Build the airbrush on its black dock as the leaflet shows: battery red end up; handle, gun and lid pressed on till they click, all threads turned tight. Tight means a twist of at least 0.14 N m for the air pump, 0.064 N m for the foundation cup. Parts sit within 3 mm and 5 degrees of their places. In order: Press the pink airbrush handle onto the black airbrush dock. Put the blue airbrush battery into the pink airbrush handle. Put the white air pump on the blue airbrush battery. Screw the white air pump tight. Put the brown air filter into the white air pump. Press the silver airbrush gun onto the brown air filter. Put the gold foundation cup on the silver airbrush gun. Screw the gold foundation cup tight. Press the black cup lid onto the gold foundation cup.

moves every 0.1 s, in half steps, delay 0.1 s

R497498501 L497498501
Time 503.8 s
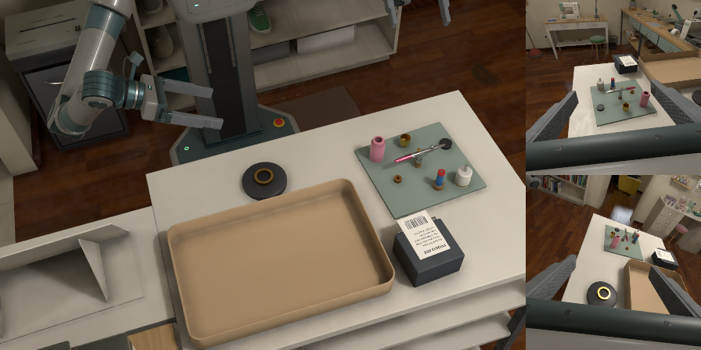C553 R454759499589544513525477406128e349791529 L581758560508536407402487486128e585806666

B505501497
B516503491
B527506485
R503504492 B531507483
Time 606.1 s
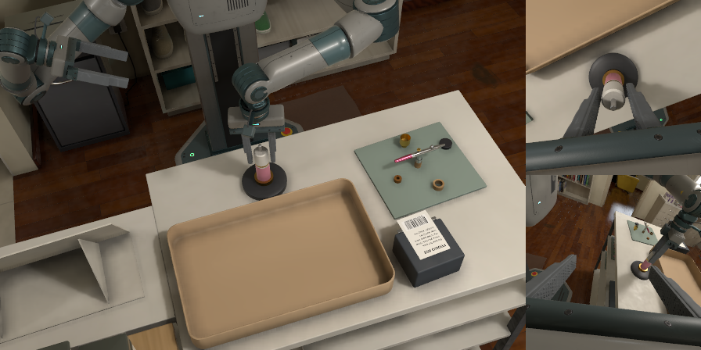C553 R395759537590544509520478405128e306798572 L477802493500600500401500490046e548729538

L501498503500362500500e496482501
L501498503500362500500
L501498503498362499500
L501498503498372499500
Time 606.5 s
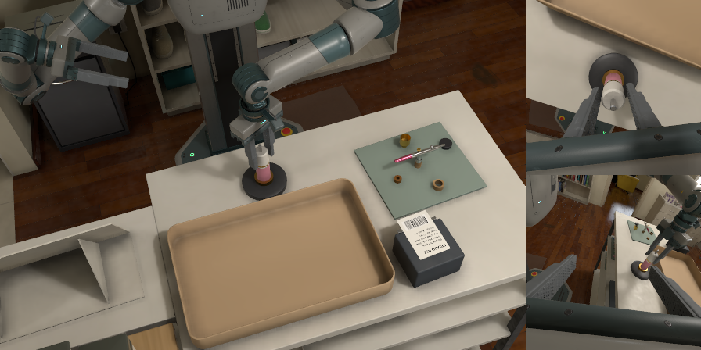C553 R395759537590544509520478405128e306798572 L477802493500600500437500423046e548726539

L501498503500410500500
hold
L501498503500482500500
hold
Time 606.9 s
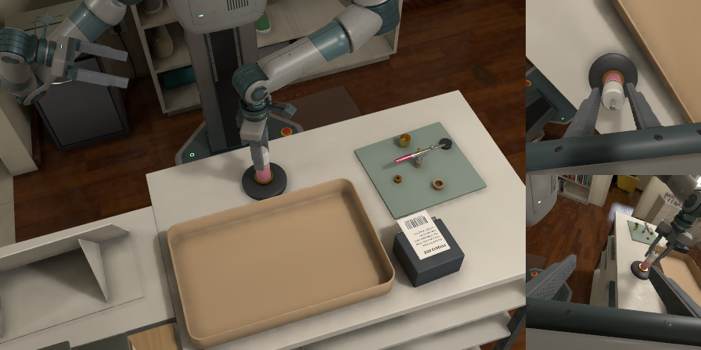C553 R395759537590544509520478405128e306798572 L477802493500600500480500402046e548725539

hold
hold
L501498503500500500460
L503498503500500500460
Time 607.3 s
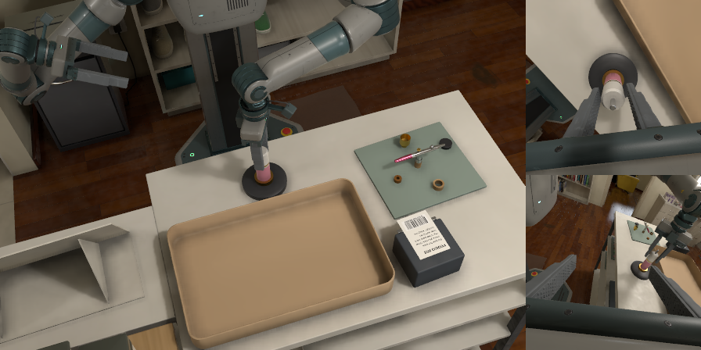C553 R395759537590544509520478405128e306798572 L477802493500600500481500402041e548724539

L501498503500500500465
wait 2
L501498503500528500500
L501498503500568500500
L501498503500606500500
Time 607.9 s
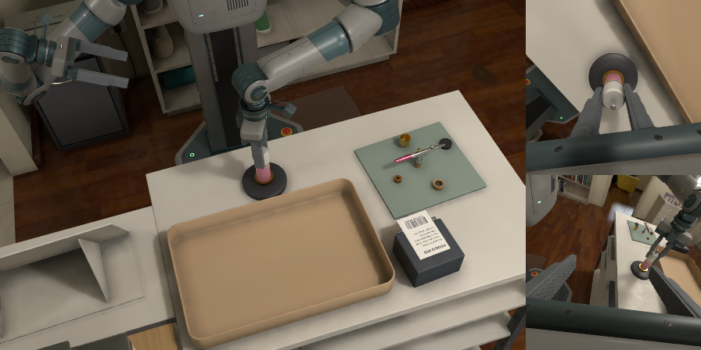C553 R395759537590544509520478405128e306798572 L477802493500600500478500402035e548725539

L501498503500626500500
L501498503500632500500
L501498503500634500500
L501498503500636500500
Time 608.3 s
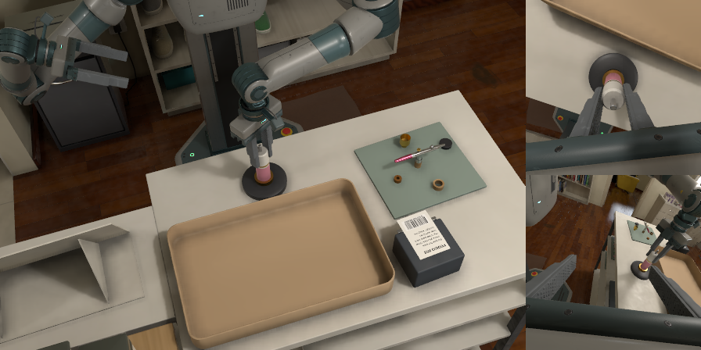C553 R395759537590544509520478405128e306798572 L477802493500600500425500434035e548727539

L501498503500636500500
L501498503500636500500
L501498503500636500500
L501498503500636500500e495510496
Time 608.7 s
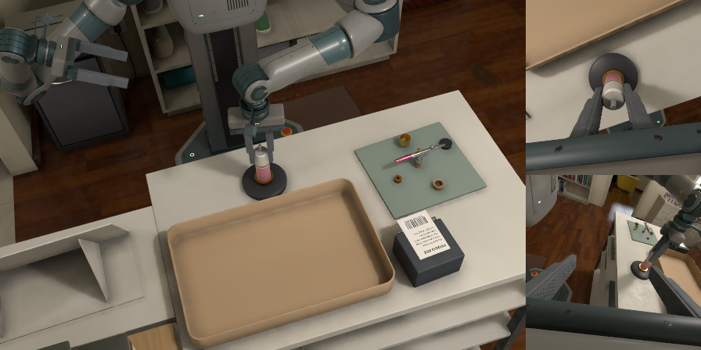C553 R395759537590544509520478405128e306798572 L477802493500600500400500505035e549730538

L501498503500636500500
L501498503500636500500
L501498503500636500500
L501498503500636500500
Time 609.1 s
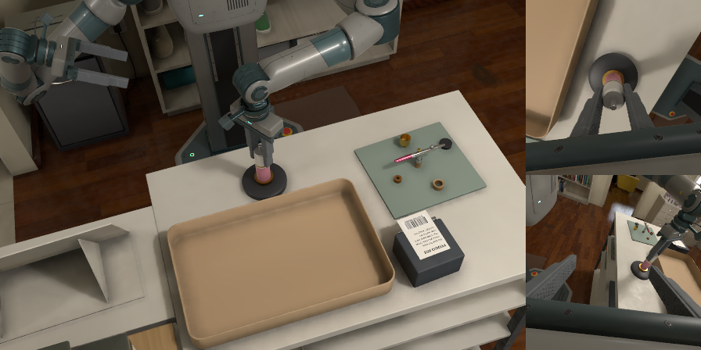C553 R395759537590544509520478405128e306798572 L477802493500600500432500573035e549731538

L501498503500636500500
L501498503500636500500
L501498503500638500500
L501498503500638500500e496502499
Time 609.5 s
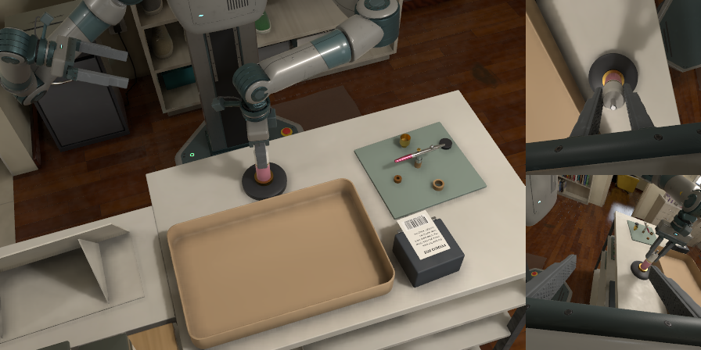C553 R395759537590544509520478405128e306798572 L477802493500600500502500600035e549733538

L501498503498636499500
L501498503498636499500
L501498503500636500500
L501498503500624500500
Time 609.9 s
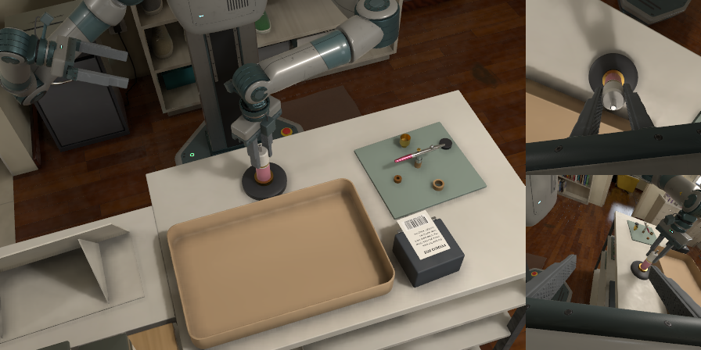C553 R395759537590544509520478405128e306798572 L477802493500600500571500570035e549734538

L501498503500604500500
L501498503500582500500
L501498503500566500500
L501498503500554500500
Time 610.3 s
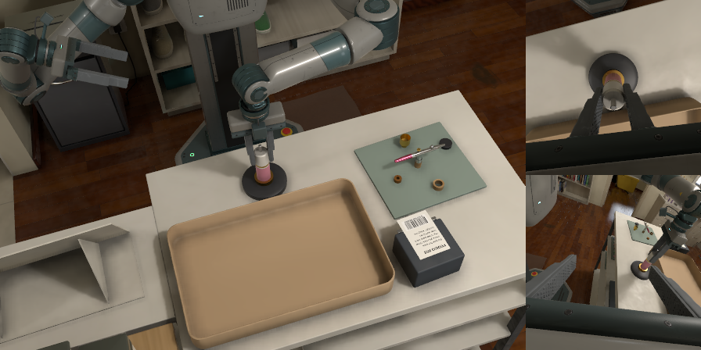C553 R395759537590544509520478405128e306798572 L477803493500600500599500515035e549735538

L501498503500546500500
L501498503500534500500
hold
hold
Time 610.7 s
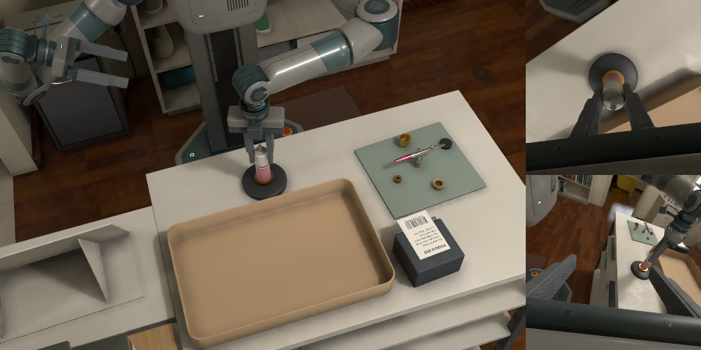C553 R395759537590544509520478405128e306798572 L477803493500600500599500488035e549735538

hold
hold
L501498503500502500517
hold
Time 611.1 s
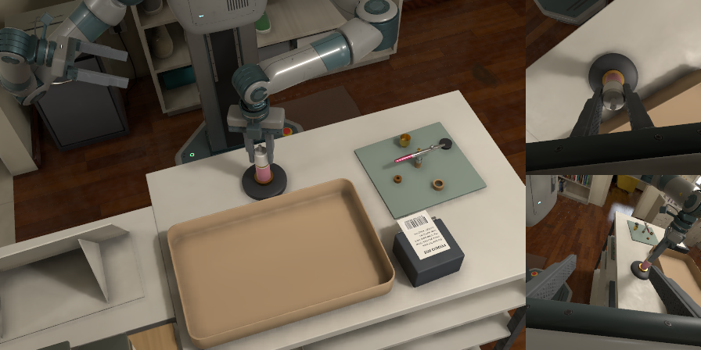C553 R395759537590544509520478405128e306798572 L477803493500600500599500485035e549735538

hold
hold
L503492503
L503466503
L503434503497498501500
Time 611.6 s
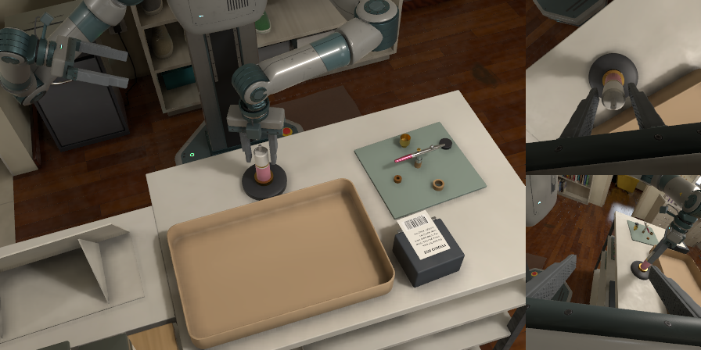C553 R395759537590544509520478405128e306798572 L477802493500600500599500484052e549735538

L506404502497490501500
L516392503500476500500
L538404500500450500500
L561430500500424500500e534450524
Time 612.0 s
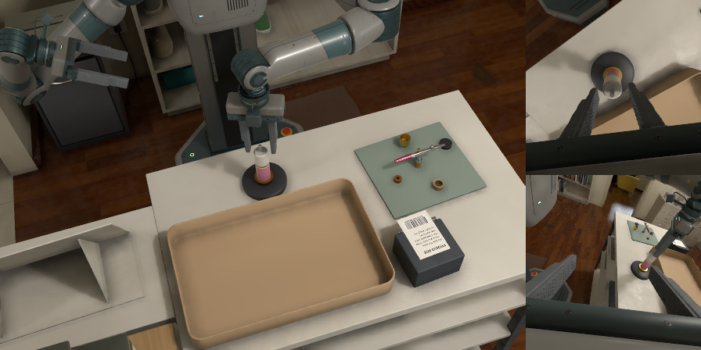C553 R395759537590544509520478405128e306798572 L477790493500600499599500489052e549728539

L581466498500408500500
L591494500500400500500
L596512499502400501500
L596522497500398500500
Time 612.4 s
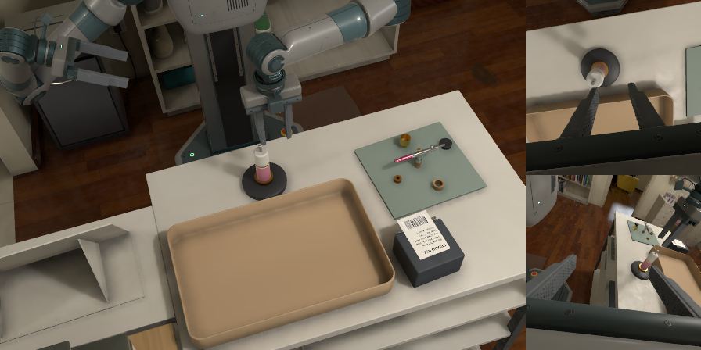C553 R395759537590544509520478405128e306798572 L489782492500600500594500534052e557722544

L596524497500398500500
L596526497500398500500
L596526499500400500500
L596526499500400500500
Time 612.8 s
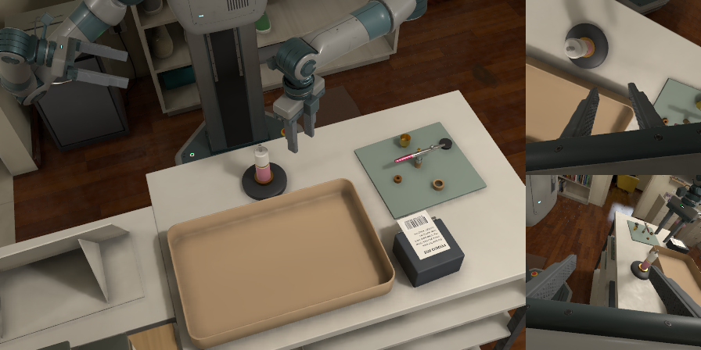C553 R395759537590544509520478405128e306798572 L504786491500600500560500580052e567724549

L596526499500400500500e547508535
L596526497500398500500
L596524497500398500500
L596524497500398500500
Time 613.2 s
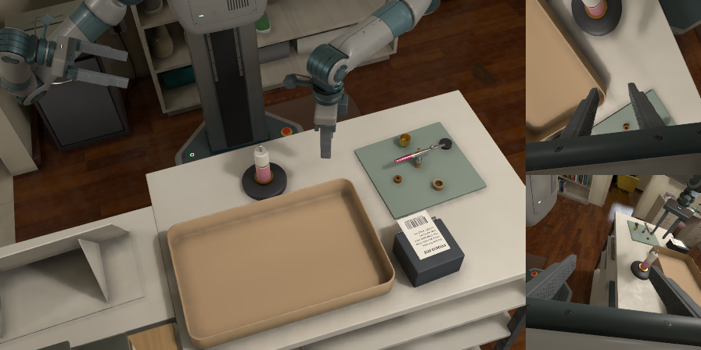C553 R395759537590544509520478405128e306798572 L520790491500600500507500600052e575725555

L596526497500398500500
L596526497498400499500
L596526497499400497500
L594526499501400498500
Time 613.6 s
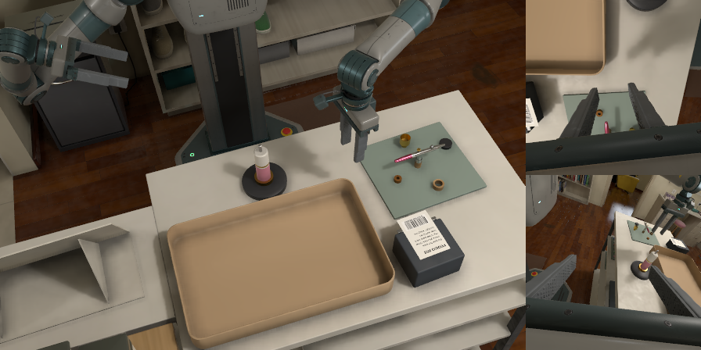C553 R395759537590544509520478405128e306798572 L535795490499600500451500587052e582728561

L594526499500398500500e525508526
L594526497500398500500
L594524497498400499500
L587526499498408499500
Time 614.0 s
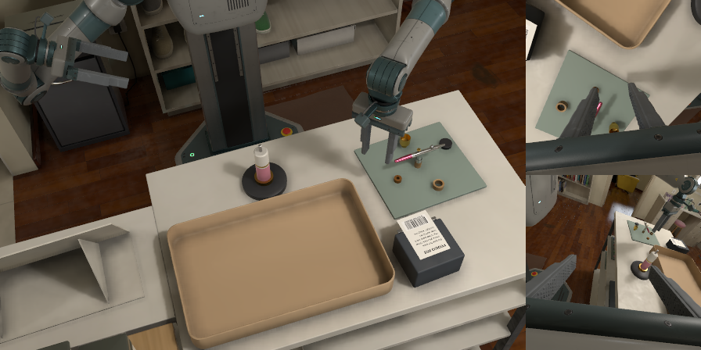C553 R395759537590544509520478405128e306798572 L550799489500600500411499546052e587729566

L568530500498428499500
L544532501500450500500
L523524502501472498500
hold
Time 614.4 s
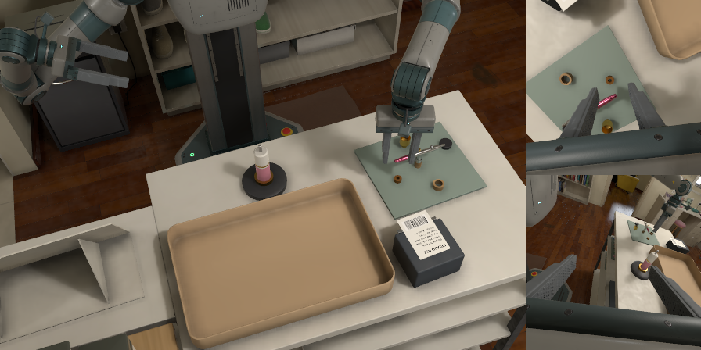C553 R395759537590544509520478405128e306798572 L562804489499600500400499503052e590732569

hold
L501498503
hold
L501498503500500500484
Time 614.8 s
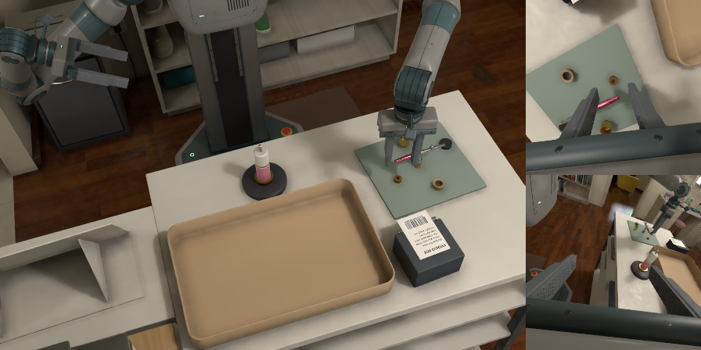C553 R395759537590544509520478405128e306798572 L563806488500600500400500498052e590733569

L501514503
L499538502
L499562502
L500576500497500501500
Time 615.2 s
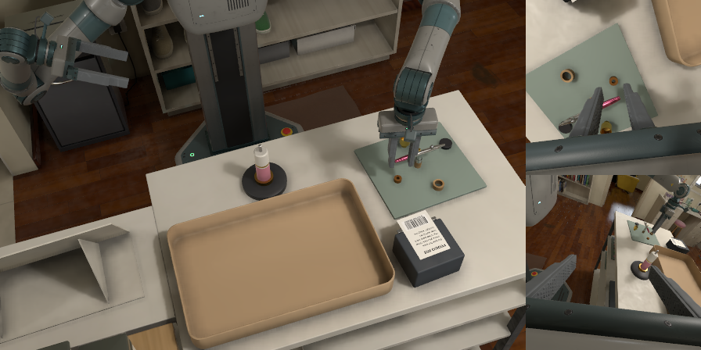C553 R395759537590544509520478405128e306798572 L564808489500600500400500498036e590734569

L501576503
L501568503
L501550503
hold
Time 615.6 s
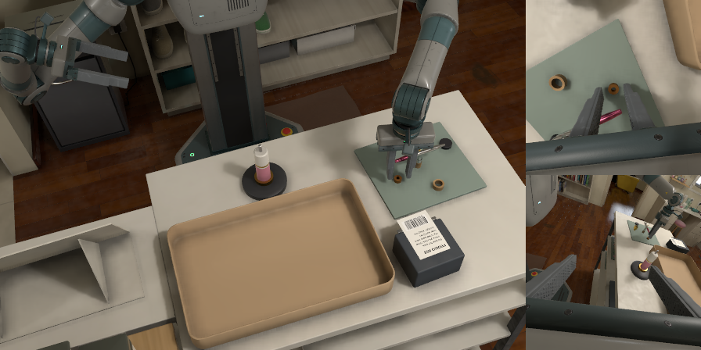C553 R395759537590544509520478405128e306798572 L564820488500600500400500498036e590740569

hold
hold
hold
L501498503500500500464
